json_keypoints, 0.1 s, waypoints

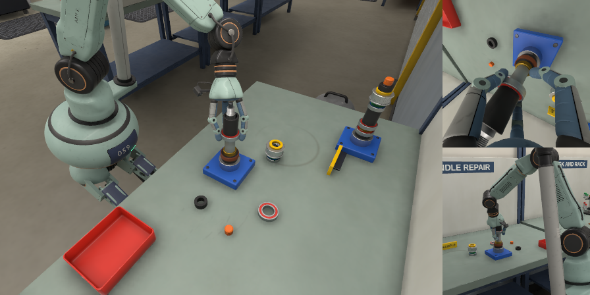R 459 31 139, 25 -42 -87, 50 83 -25, 52, tips 0 -25 153, 30 17 147, -35 24 154. Base. Camera 708 -458 597, -35 64 -68, 88 48 0
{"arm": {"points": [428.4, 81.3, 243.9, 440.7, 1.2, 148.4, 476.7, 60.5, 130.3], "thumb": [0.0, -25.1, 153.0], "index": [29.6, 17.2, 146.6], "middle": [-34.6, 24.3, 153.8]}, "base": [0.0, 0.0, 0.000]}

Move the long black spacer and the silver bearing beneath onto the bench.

{"arm": {"points": [426.6, 86.1, 253.2, 444.1, 11.5, 156.4, 473.0, 59.0, 142.1], "thumb": [0.0, -6.4, 146.8], "index": [28.9, 17.2, 146.5], "middle": [-19.6, 7.3, 149.8]}, "base": [0.4, 0.0, 0.000]}
